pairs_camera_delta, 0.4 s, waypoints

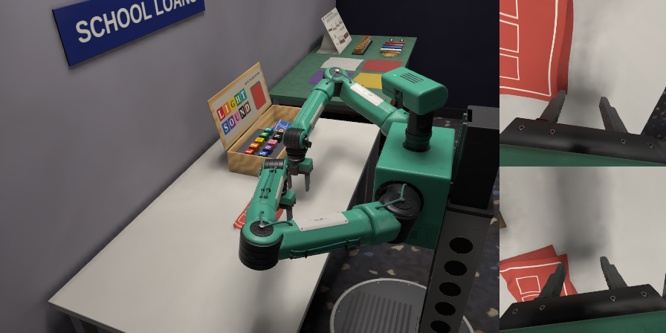R 190 78 1608, 12 86 49, 90 11 -41, 60. L 105 190 1432, 11 87 49, 90 12 -41, 60. Base. Camera 961, -7 -85 -52

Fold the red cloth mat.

R: position x=+3 y=+30 z=+18 rotation rx=+0.0 ry=-0.1 rz=+0.1 | L: position x=+3 y=+33 z=+16 | base forward=+0 left=+0 turn_left=+0.0
